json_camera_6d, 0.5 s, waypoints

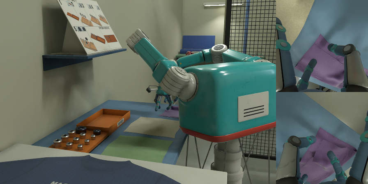R 209 46 1799, 1 98 22, 87 10 -48, 37, tips 0 -25 123, 96 0 108, 0 25 123, -92 0 112. L 144 87 1624, 1 98 21, -87 -9 49, 37, tips 0 25 123, 92 0 112, 0 -25 123, -92 0 112. Base. Camera 488, -1 -98 -22
{"right": {"position": [0.209, 0.046, 1.799], "rotation": [0.492, -0.195, 0.848, 0.870, 0.098, -0.483], "gripper": 0.037, "thumb": [0.000, -0.025, 0.123], "index": [0.096, 0.000, 0.108], "middle": [0.000, 0.025, 0.123], "ring": [-0.092, 0.000, 0.112]}, "left": {"position": [0.144, 0.087, 1.624], "rotation": [-0.493, 0.188, -0.849, -0.870, -0.091, 0.485], "gripper": 0.037, "thumb": [0.000, 0.025, 0.123], "index": [0.092, 0.000, 0.112], "middle": [0.000, -0.025, 0.123], "ring": [-0.092, 0.000, 0.112]}, "base": [0.000, 0.000, 0.000]}

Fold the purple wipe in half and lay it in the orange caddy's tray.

{"right": {"position": [0.184, 0.063, 1.815], "rotation": [0.492, -0.197, 0.848, 0.871, 0.101, -0.482], "gripper": 0.036, "thumb": [0.000, -0.025, 0.123], "index": [0.096, 0.000, 0.108], "middle": [0.000, 0.025, 0.123], "ring": [-0.096, 0.000, 0.109]}, "left": {"position": [0.119, 0.104, 1.639], "rotation": [-0.493, 0.188, -0.850, -0.870, -0.092, 0.484], "gripper": 0.037, "thumb": [0.000, 0.025, 0.123], "index": [0.096, 0.000, 0.109], "middle": [0.000, -0.026, 0.123], "ring": [-0.096, 0.000, 0.108]}, "base": [0.000, 0.000, 0.000]}
